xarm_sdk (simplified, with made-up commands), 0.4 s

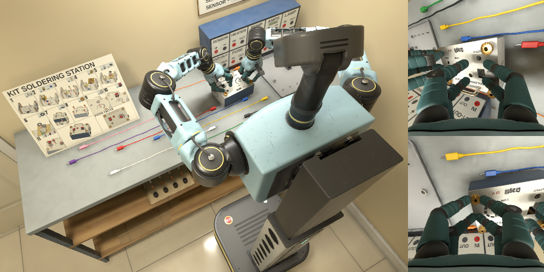R 505 -167 88, 9 -1 -100, 8 100 0, 13, tips 19 -15 130, 19 14 131, -19 6 130, -19 -5 131. L 518 -48 93, -6 -49 -87, 10 86 -50, 23, tips 18 20 131, 19 -20 131, -19 -19 131, -19 20 131. Base. Camera -211 353 963, 51 -20 -84, -43 -90 -5
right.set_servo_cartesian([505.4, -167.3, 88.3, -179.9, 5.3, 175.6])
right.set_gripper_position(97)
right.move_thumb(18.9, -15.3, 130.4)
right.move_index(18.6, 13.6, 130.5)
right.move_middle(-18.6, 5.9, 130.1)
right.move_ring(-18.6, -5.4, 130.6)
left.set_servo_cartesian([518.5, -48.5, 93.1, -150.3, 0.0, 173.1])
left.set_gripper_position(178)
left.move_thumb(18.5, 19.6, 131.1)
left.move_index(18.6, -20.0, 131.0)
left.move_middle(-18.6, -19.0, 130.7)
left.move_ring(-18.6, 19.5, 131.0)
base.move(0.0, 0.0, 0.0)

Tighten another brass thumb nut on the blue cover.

right.set_servo_cartesian([500.9, -180.1, 86.5, -180.4, 5.1, 129.7])
right.set_gripper_position(0)
right.move_thumb(19.0, -7.8, 127.7)
right.move_index(18.6, 1.4, 126.0)
right.move_middle(-18.6, -5.1, 124.4)
right.move_ring(-18.6, 6.4, 124.6)
left.set_servo_cartesian([517.7, -48.4, 80.3, -150.1, -0.1, 172.8])
left.set_gripper_position(298)
left.move_thumb(18.4, 35.6, 134.1)
left.move_index(18.6, -20.0, 131.1)
left.move_middle(-18.6, -19.2, 130.7)
left.move_ring(-18.6, 35.7, 134.1)
base.move(0.0, 0.1, 0.0)
